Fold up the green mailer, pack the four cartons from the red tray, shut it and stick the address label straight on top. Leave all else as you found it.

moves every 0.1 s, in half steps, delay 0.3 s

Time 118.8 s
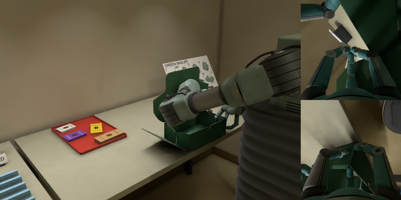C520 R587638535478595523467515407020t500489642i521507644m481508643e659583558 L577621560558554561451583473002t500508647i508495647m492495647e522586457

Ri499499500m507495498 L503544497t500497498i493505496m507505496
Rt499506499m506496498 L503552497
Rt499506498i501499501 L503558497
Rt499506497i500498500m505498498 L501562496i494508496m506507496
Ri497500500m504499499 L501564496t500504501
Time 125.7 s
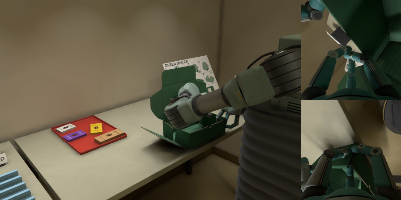C520 R588639535479595524466516407010t500492644i514503641m484505645e660583558 L577626562559554560451583474002t500488637i508498648m492498648e526590459

hold
hold
hold
L503536497
hold
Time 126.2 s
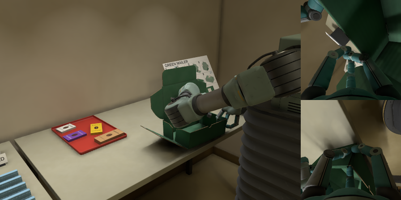C520 R588639535479595524466516407010t500492644i514502641m484505645e660584558 L577626562558555560450582473003t500486636i507497648m493497648e526589459

hold
hold
hold
hold
hold
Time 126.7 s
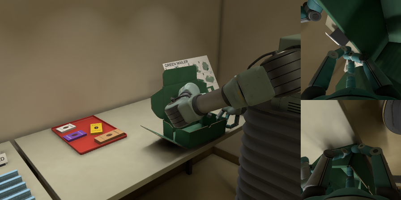C520 R588639535479595523466516407010t500492644i514502640m484506645e660584558 L577627562558556560450582473003t500486636i507497648m493497648e526589459

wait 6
Rt501518489m518489489
hold
hold
hold
hold
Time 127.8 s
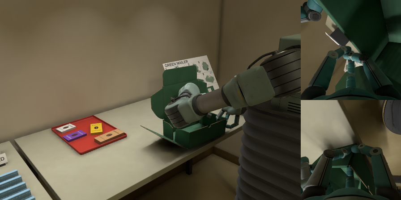C520 R588639535479595523466516407010t500492644i514502640m484506645e660583558 L577627562558556560450582473003t500486636i507497648m493497648e526589459

Rt501512493i489492492m512493493 L503510497i497499499m503499499
Rt500503499i497498499m503498499 L503486497t500523510i504495500m496495500
Rt500499500i501500500m499500500 L504464498t500537512i515489500m485489500e487484500
Rt500497500i502501500m498501500 L506444500t500541510i517487499m483486499
Rt500496500i503502500m497501499 L501440496t500535504i515489498m485488498
Rt500492500i506504501m496502499 L498440490t500526501i510494499m490494499
Rt500481501i515511504m488508500 L487442478497500503500t500511499m494497500
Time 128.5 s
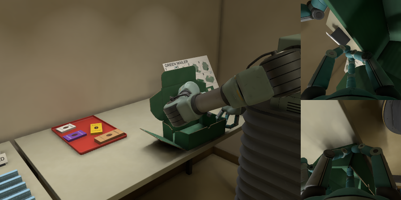C520 R588639535479595523466515407011t500491645i514503641m483507646e660583558 L577624562558556559450582472003t500500642i513494648m487494648e525588460

Rt500477502i520516505m484511501 L473448464492498509500t500499499i503499500
Rt500481501m488509501 L453458441486496517500t500496500m499500500
Rt500489501i507507502 L436466424480496523500t500496501
Rt500495500i500502501 L424478414475496529500
L417488413473496532500t500499500
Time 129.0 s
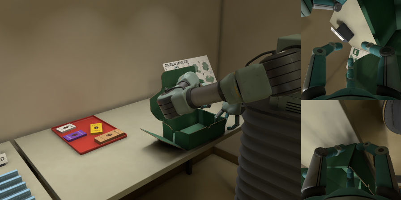C520 R588639535479595523467515407044t500472646i528513644m472514646e660583558 L576613560558557559449581471052t500537646i528483647m472483647e519580459

L417496413471494533500
L415500414470494535500
L417502416470494535500
L417502416470494535500
L417502416470494535500
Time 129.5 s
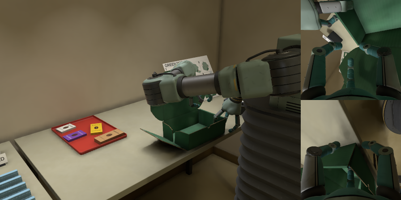C520 R588639535479595523466515407062t500461646i534520646m466519646e660583558 L561609545544574550437566458050t500533647i529483647m472483647e507564449

L422502419471494533500
L446500443479496524500
L471498470
hold
L501498498
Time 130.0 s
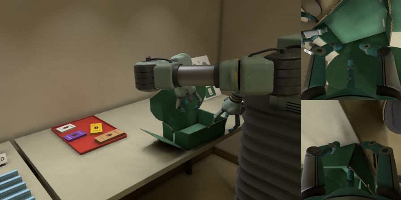C520 R588639535479595523466515407062t500461646i534519646m466519646e660583558 L542611526520592534426537444050t500533647i529483647m472483647e500550442

hold
hold
hold
R504498498
R504498498498500499500
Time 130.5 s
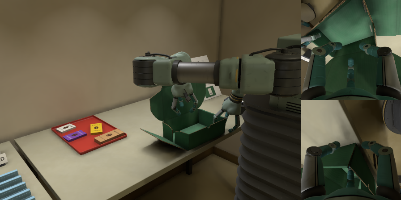C520 R588639535479595523466515407062t500461646i534519646m466519646e660584558 L537611521512595527424527441050t500533647i529483647m472483647e500547441

L503498500
hold
hold
hold
R500486497t500495500i504502500m496503500 L475496471498502499500t500504500i503498500m496498500
R498470493t500487500i511507500m489507500 L449494443495504496500t500513500i511494500m489494500
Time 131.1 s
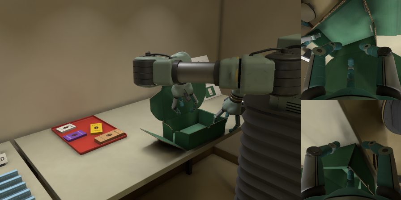C520 R588639535479595523467515407062t500461646i534519646m466519646e660583558 L537611521513595528424527441050t500533647i529483647m472483647e500547441

R498448493t500480500i518510500m482511500 L426492423492506493500t500516500i514492500m485492500
R498432493t500478500i522513500m478513500 L420492418494506492500t500512500
R498420496t500481500i517510500m483510500 L417492421499506489500
R498416499499502502500 L414492426505504485500
R490424499494508500500 L411492429510502482500
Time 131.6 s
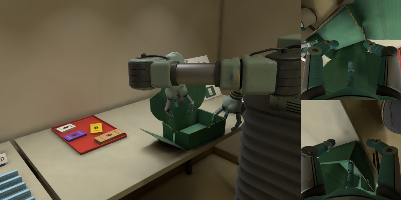C520 R588635535479595523467515407085t500449647i543525647m456525647e659581559 L530610514515596525424527442071t500544647i537478647m463479647e497547433

R480440501490518499500 L410492430514502480500
R468462504487526497500 L410492433515502479500
R459478505484532497500 L410494436517502477500
R455486503483536496500 L413504439517502477500e502516439
R454488505483538496500 L420516442518502479500e505524451
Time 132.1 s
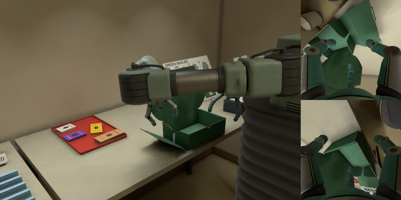C520 R586620535480596521463513408123t500430647i560535647m440535647e654568563 L512609499526592528425537445083t500550647i543475647m457475647e493550411

R455488506484538494500 L434536451518502479500e506532468
R455488506484538494500 L447554460518502479500
R456490505485538493500 L464570472517502480500
R454492505485538493500e449494485 L477578480516502482500
R449500498487530491500e443500480 L492578491512502486500
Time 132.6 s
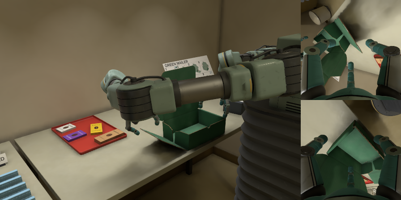C520 R576616536489599513438503422124t500430647i560535647m440535647e644562563 L493612485543581540434558453084t500550647i543475647m457475647e494555397

R444508494488522492500 L503574497508500491500
R439520488488512492500 L509568502505500494500
R439526485490506494500 L510564503
R456522486 L507542504
R478510492497500497500 L504520501
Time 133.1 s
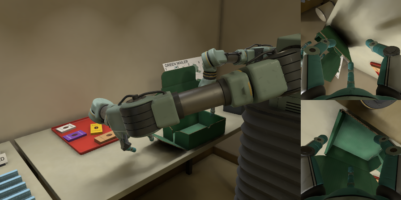C520 R564616536498600504422501438124t500430647i560535647m440535647e633560560 L489629482552571546441570460084t500550647i543475647m457475647e496566398

L504502501500500500500
hold
hold
hold
hold
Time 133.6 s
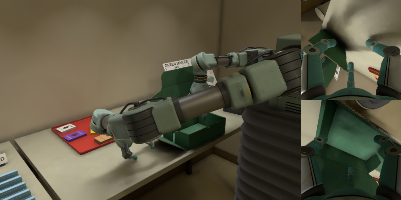C520 R557620533501600500421501439124t500430647i560535647m440535647e624562555 L489636483553570547442571460084t500550647i543475647m457475647e497571400

R503498500
R504498501 L503496500
hold
hold
L503496500
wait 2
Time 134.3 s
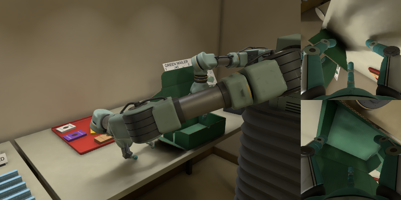C520 R557620534501600500421501439124t500430647i560535647m440535647e624562555 L489636483553570547442571460084t500550647i543475647m457475647e497571400

R499526502 L504496501501500498500
R496554505500498500500
R496584505 L504496501503500497500
R499592504 L503496503503500497500e506516508
R502596501 L504496501503498497500
R503592500 L504496501503498497500
R504572498 L504494501503498497500
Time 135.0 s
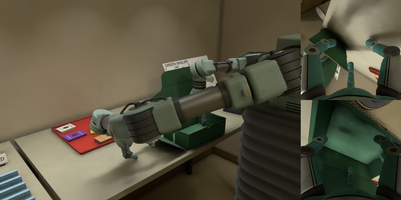C520 R556630534501600500421501438124t500430647i560535647m440535647e624567553 L489636483554569548443572461084t500550647i543475647m457475647e497572401

R504550498 L506496505503500497500e506514511
R503530500 L518494528504500495500e508524528
R503522500 L532494554505502494500
R504522501 L546488569511502491500
L555484568515502489500
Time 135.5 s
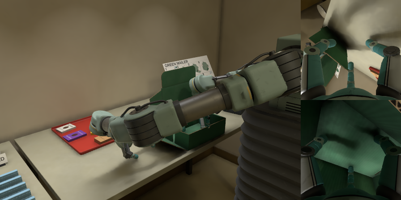C520 R556646534500600500421500438123t500430647i560535647m440534646e625580549 L490636484556567550445574462084t500550647i543475647m457475647e498574401

R506522500t500501500 L561478561518500489500
Rm498502500 L568474556519502490500
L571476553519502493500e515532505
L573478553517502496500e516532506
Ri499501501 L575478551513500500500e513526506
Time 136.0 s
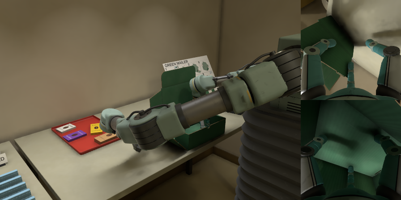C520 R556646535499600500421499438124t500429646i561534646m441534646e625580549 L500632497561558555450581470084t500550647i543475647m456475647e500579407

Rt500502501m497502501 L573472550512500505500e508514507
L572468548508500509500m501499500e501502508
Ri498502501m496503500 L567464547504498514500e495490512
L560468544497496521500e488474516
L554476538491492529500i501495501
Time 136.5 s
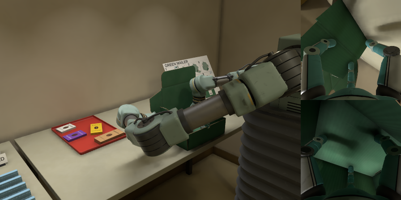C520 R556646535499600500421499438124t500429646i561534646m441534647e625580549 L516627508561551560450584479084t500550647i543475647m456476646e502585407

Rt500503501 L545490533483490535500i502494501
Rm495504500 L532502525479488537500i503494501
Ri498502501m495504499 L520506517477488536500
L515510513477488536500
L512512513477488536500
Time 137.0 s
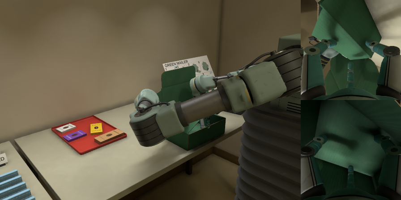C520 R556646535499600500422499438124t500430647i561535646m441534647e625580549 L527623516548565559436572473083t500550647i542476646m457475646e500579411

L512512513474488536500
Ri497502501m498501500 L511512515474486536500i501501500
L510512513474486533500
L505508510483490523500i501502500
Rm499500500
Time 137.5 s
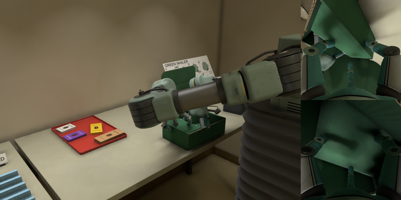C520 R556646535500600500421500438126t500430647i561535647m438536646e625580548 L529626518525584549423548457085t500550647i544472647m457475646e498571421

Li500502501
Ri497501501
Rt500503500m500499500 Li499503500
hold
Rm501499500 L502502501499500504500i498503500
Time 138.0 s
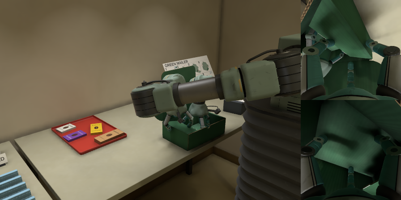C520 R556646535500600500422500438126t500430647i561535647m438536646e624580548 L530627520511590541421533449086t500550647i545473647m457475646e499567430

L502506501494496513500i498503500
L505510504488492526500
Rm502498501 L506514505484488534500i498503500
Ri496501501 L506516505483488538500
Rt500503501 L504514498486486538500
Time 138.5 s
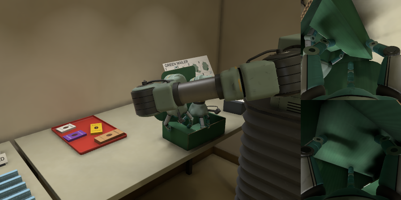C520 R556646535500600499422500438126t500430646i561535646m438536646e624580548 L530628520507591540420529447085t500550647i544474647m457475646e499567431

Rm503498502 L502512494493486539500
L500508484500484540500
Rm504497502 L497506476507486538500
L492502472517484533500
R506522500501500498500 L488500468526486528500i501502500
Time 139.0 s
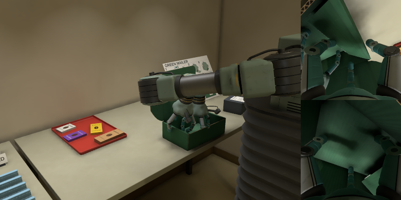C520 R556646535500600499422500438126t500430646i561535646m438536646e624580548 L530631519482594530421505439083t500550647i543476647m457475646e503563443

Rt500504501 L486498467533486523500
Rm505496501 L485498469531488519500
Ri496500501 L485498471524490512500i501504500
Rt500504502m505496502 L483498477515494507500i500505500
Rm506496502 L481498479509498505500
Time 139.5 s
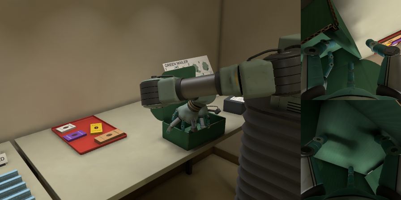C520 R556646535500600500422500438126t500430646i561535646m438536646e624580548 L527631513456580540429497429084t500550647i543473647m457475646e504566444

Rm506495502 L482500482505498504500
Ri495500502 L482502484502500501500i499506499
L484502488498500499500i498508499
Rm507495502 L487502491
Rt500504500m507494502 L490502494i496512500
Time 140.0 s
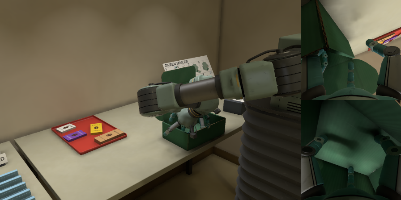C520 R556646535500600500422500438126t500430647i561535646m438536646e624580548 L524631509450573547432501426086t500550647i545471647m457475646e503570437

Rt500502500i496499501m505496502 Li495513500
Rt500504501i493496502m508495502 Li496517500
Rt500507501i490494502m511493502 Li496519500
R507524498m510494502 L494500498495502503500i495520500
R507530498t500506501 L498498509486510507500i495521499
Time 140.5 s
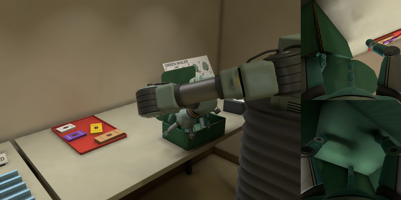C520 R556646535500600500422500438126t500430647i561535647m438536646e624580548 L523631508451574547433503426088t500550647i545467646m457475646e502570435

R507536498i492495502m508495502 L503496518477520509500i494519499
Rt500503501i494496501m505496501 L508498528471528509500i494520499
Rt500502501i496497501m503498501 L508502528471528509500i494519498
Ri497498501m502498501 L506514524475522505500i495518498
Rt500501500m501499501 L501524517480514501500e509490526
Ri498499501e509530489 L497532513484510500500
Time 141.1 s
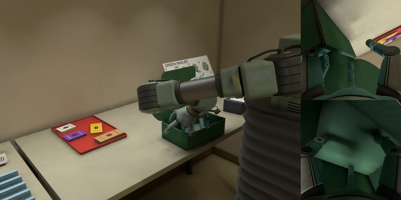C520 R555646535500600500421499438122t500431647i560535647m441535647e624580548 L524630510452576545428496430085t500550647i544472647m457475646e502567439

Rm500500501 L495536509487508500500i499510499
Rt500500501i499499501 L489530501490506499500i502508500
Ri499499501 L484520494i505507501
L479512487i508506502
Rm499500500 L476508485i511507502
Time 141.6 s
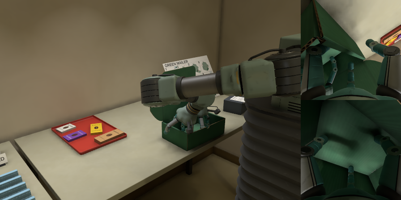C520 R555646535499600500421499438122t500431646i560535646m441535646e624581548 L526634515457582539420486442078t500550647i536481645m457475646e504565444

L475508483i512509501
L473510482i513509501
L472512481i515513501
L472512481i516516501
Li517519501
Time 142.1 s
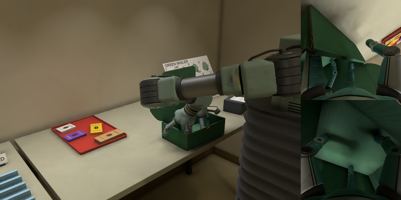C520 R555646535500600500421500438122t500431647i560535646m441535646e624581548 L525636514459583538419486443080t500550647i535473646m457475646e503566442

Rt500499500 L480512486i518522500
L489508491496500507500i519524500
L498500493501498508500i519526500
L499488492505496510500i520527499
L498478487511494509500i519528499
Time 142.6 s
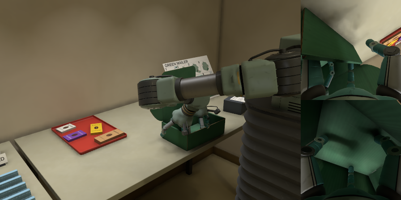C520 R555646535500600500421500438122t500431647i560535646m441535646e624581547 L522635512460583539419488442085t500550647i536464646m457475646e502565439

R510528501 L494474482512492508500i516527497
R510524501 L493478478515488505500i511526497
R510522501 L490488475517482499500i507527496
R508522499 L487498473518476494500i503528496
L488502477512482495500i499527496
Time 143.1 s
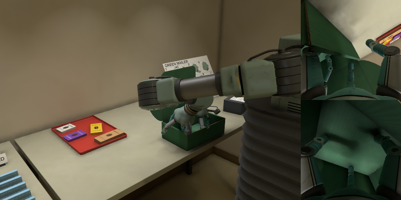C520 R555646535500600500421500438122t500431646i561535646m441535646e624581548 L523632512455578543423490437090t500550647i549469647m457475646e502566439

Li496527496
L494502489499500502500i494527496
Li490523497
Li488521497
Li487518497
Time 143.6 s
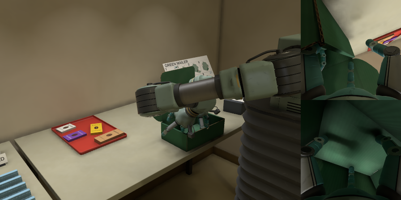C520 R555646534500600500422500438126t500431646i562538646m439538646e624581548 L522630509451574547433503426091t500550647i556476646m457475646e501570435

Li487517497
Li487516497
R516526506 L494498500489508506500i486516497
R521532510 L498498506479518509500i485515497
R522536511 L499500510472524511500i484515497
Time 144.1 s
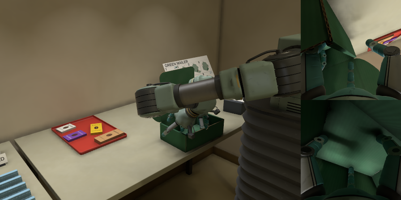C520 R555646534500600500422501438128t500431646i564538645m437538645e624581548 L522631508452574547433503426087t500550647i552481646m457475646e501570434

L501504511470526511500i484515497
L500512513474522509500i485515497
L500522513478516505500e506488524
L497530513483512501500i489514498e507496519
L495532512486508501500i493512499
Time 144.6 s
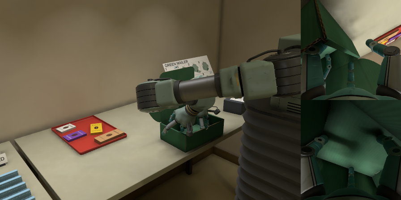C520 R555646534501600501422501438128t500432647i564539645m437538645e624581548 L523631509454578543425492434084t500550647i546479646m457475646e502567438

L489526504489506501500i497509500
L485518495i502508500
L481510489i506507501
L478508486i509508501
L475506483i512508502
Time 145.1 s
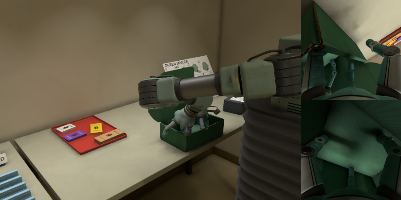C520 R555646534501600501422501438128t500432647i564539645m437539645e624581548 L524636511458582538420485442075t500550647i531480645m457475646e503566442

L473508482i515511501
L473508482i517514502
L473510482i519517501
L476512482i520520501
Li521522501
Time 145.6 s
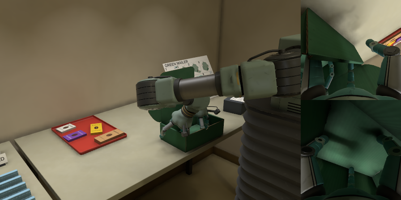C520 R556646534501600501422501438128t500432647i564540645m437539645e623581547 L521636510458583538420486442081t500550647i531468645m457475646e501565438

Li522526501
Li523529501
Li524531500
Li525532499
Li527534499
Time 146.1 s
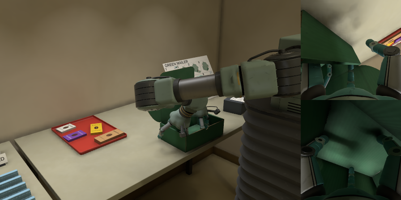C520 R556646534501600501422501438128t500432647i564540645m437539645e623581547 L519635509459582539420488441085t500550647i534461645m457475646e500565435

Li528536498
L488510487i529537497
L488502487
L488496487495502506500
L489490485
L490488487
L492484488495504506500i523540496
L492480488i520540496
L493478486i517539495
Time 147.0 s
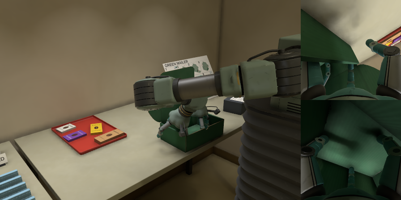C520 R555646534501600501422501438128t500432647i564539645m437539645e624581548 L518634508458582539421487440088t500550647i539459646m457475646e500564435

L493482486495504503500i513539495
L494488489i509538495
Li504535495
Li502537494
Li500537494
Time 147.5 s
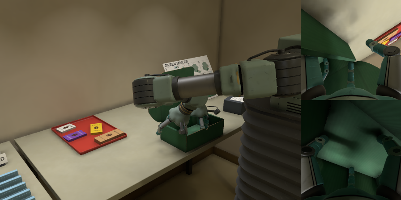C520 R555646534501600501422501438128t500432647i564539645m438539645e624581548 L518631507456581539421487440091t500550647i551466647m457475646e499562434

Li498538493
Li496539493
Li494539493
R518534510 L496494489499502504500i493540492
R516534509 L502494483510494506500i492541492
R515532507 L506494481519486506500i491541491
R512530505 L503494481520482501500i490539491
R510528503 L500498484515484497500i489537491
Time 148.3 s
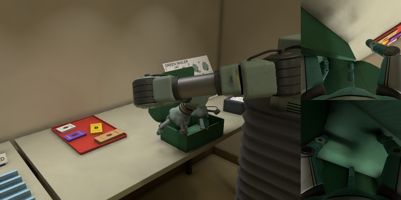C520 R555646534501600501422501438128t500432647i564539645m438539645e624581548 L518631507456581539422487439090t500550647i550468646m457475646e499563434

R509526505 L496504486508490497500i488535491
R509526505 L495506488501496498500i488534490
Li487529491
hold
Li488526492
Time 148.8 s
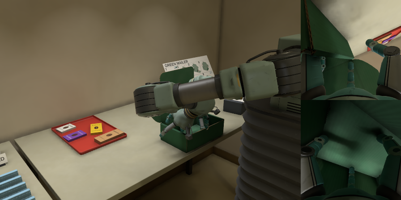C520 R555646534501600501422501437128t500431647i565538645m439539645e623581547 L520631506450574546431499428086t500550647i548480646m457475646e500569432

Li488525493
Li488524493
L492496491497498500500i488523494
L498494490501494498500i488523494
L498496490503492497500i488522495
L496502489503492497500i488521495
L495502490i489519495
